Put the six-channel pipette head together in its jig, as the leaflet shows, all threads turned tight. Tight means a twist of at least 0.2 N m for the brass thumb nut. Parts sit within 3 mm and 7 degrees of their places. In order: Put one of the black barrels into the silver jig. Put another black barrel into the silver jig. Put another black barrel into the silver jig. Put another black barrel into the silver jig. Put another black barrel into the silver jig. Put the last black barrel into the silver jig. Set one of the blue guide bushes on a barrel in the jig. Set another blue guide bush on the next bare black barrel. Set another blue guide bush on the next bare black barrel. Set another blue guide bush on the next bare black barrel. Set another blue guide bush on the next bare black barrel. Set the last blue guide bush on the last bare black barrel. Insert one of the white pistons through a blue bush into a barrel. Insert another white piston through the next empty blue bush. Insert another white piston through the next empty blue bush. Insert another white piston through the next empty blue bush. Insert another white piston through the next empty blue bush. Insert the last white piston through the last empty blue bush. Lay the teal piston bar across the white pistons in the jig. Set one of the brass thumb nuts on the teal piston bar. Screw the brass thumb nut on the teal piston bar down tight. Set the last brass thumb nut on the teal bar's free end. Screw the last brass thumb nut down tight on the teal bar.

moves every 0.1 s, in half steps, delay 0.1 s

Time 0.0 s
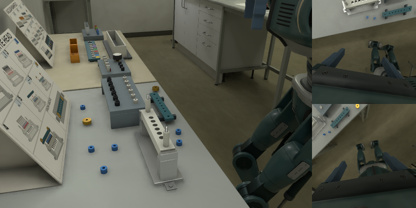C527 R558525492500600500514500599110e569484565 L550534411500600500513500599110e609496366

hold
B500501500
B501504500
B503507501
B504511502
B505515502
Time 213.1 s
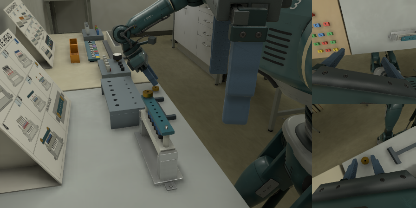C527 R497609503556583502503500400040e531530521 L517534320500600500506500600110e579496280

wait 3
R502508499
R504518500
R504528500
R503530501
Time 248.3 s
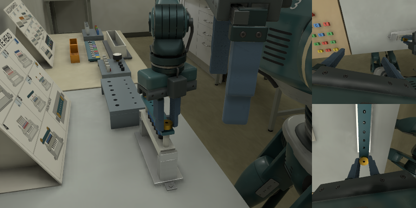C527 R505585383500600500591500541024e508513456 L517534320500600500506500600110e579496280

R500500500500612500500
R500500500500610500500
R500498500500610500500
R500498500500610500500
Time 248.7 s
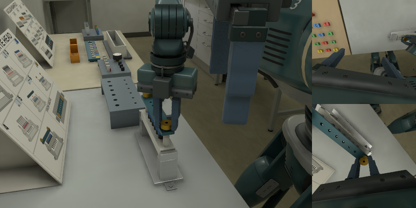C527 R505585383500600500592500461024e509509455 L517534320500600500506500600110e579496280

R502498499500612500500
R502498499500612500500e515468486
R502498499500612500500
R502498499500612500500
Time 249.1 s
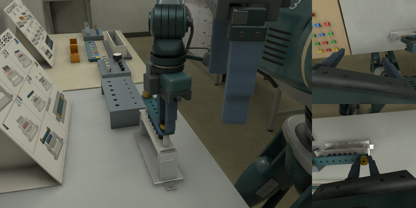C527 R505585383500600500534500406024e511503453 L517534320500600500506500600110e579496280

R502498499500610500500
R502498499500612500500
R502498499500612500500
R501498497500610500500
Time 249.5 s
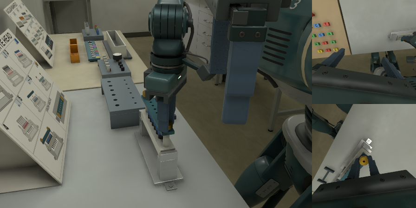C527 R505585383500600500453500412024e515497450 L517534320500600500506500600110e579496280

R501498497500610500500
R502498496500612500500
R501498497500604500500
R501498497499564498500
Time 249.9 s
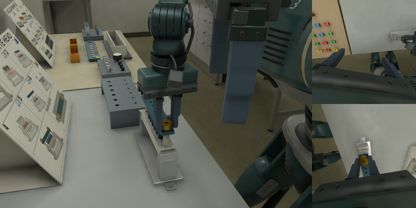C527 R505585383500600500403500474024e520491445 L517534320500600500506500600110e579496280

R501498497500524500500
hold
hold
R501498497500498500510
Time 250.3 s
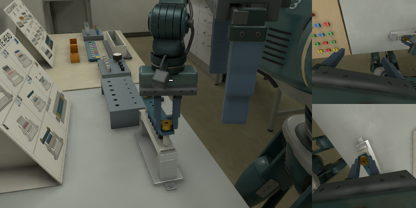C527 R505585383500600501400500494024e522488443 L517534320500600500506500600110e579496280

hold
hold
hold
R500500500500492500500
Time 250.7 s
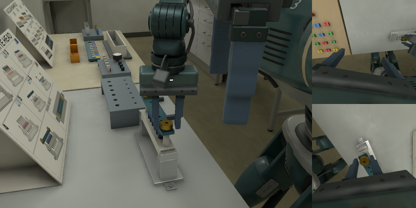C527 R505585383500600500400500493034e522488443 L517534320500600500506500600110e579496280

R500500500500456500500
R500500500500416500500
R498500501500398500500
R500500500500396500500
